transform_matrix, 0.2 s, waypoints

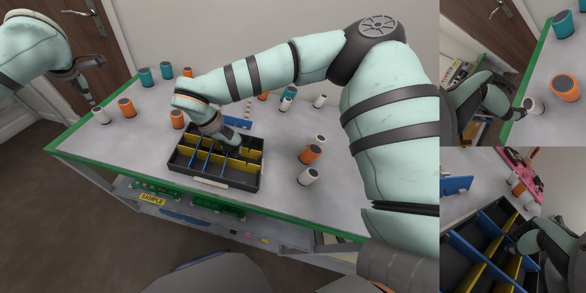R 448 -148 49, 1 0 -100, -51 -86 -1, 1, tips 12 34 105, 18 48 105, 3 48 105. L 700 228 113, 0 0 -100, -87 -49 0, 42, tips 12 -12 104, 18 -67 105, 4 -67 105. Base. Head -17 38. Camera 219 -25 413, 56 -23 -80, -28 -96 8
right matrix: 0.857 -0.515 0.012 0.448 -0.515 -0.857 0.002 -0.148 0.009 -0.008 -1.000 0.049; gripper: 0.001; thumb: 0.012 0.034 0.105; index: 0.018 0.048 0.105; middle: 0.003 0.048 0.105
left matrix: 0.487 -0.873 -0.003 0.700 -0.873 -0.487 0.004 0.228 -0.004 0.001 -1.000 0.113; gripper: 0.042; thumb: 0.012 -0.012 0.104; index: 0.018 -0.067 0.105; middle: 0.004 -0.067 0.105
base: 0.000 0.000 0.000
head: -0.298 0.655

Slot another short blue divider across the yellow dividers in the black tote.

right matrix: 0.858 -0.514 0.011 0.448 -0.514 -0.858 0.002 -0.148 0.009 -0.008 -1.000 0.048; gripper: 0.006; thumb: 0.012 0.030 0.104; index: 0.017 0.052 0.105; middle: 0.003 0.052 0.105
left matrix: 0.487 -0.873 -0.003 0.700 -0.873 -0.487 0.004 0.227 -0.005 0.000 -1.000 0.113
